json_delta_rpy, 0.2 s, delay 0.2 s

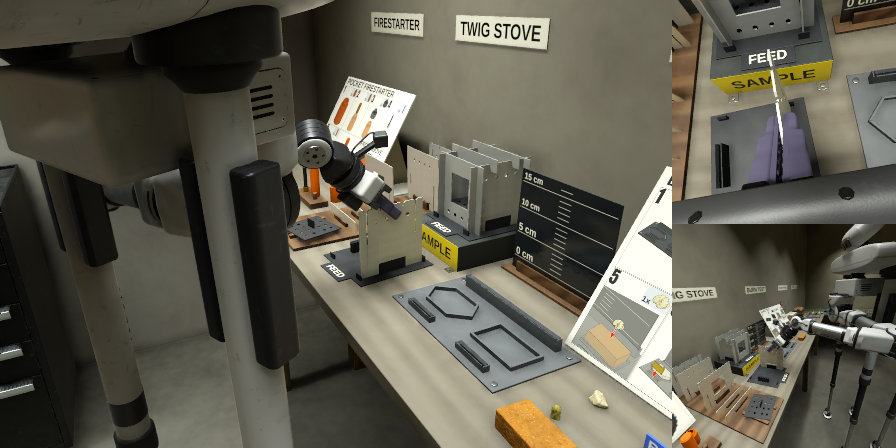R 654 82 128, 66 -26 -70, -36 -93 0, 2. Base. Camera -136 -484 520, 68 62 -39, 65 -75 -4

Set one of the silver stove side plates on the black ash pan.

{"arm": {"position": {"x": 0.2, "y": -0.1, "z": -0.7}, "grip": 0.23}}
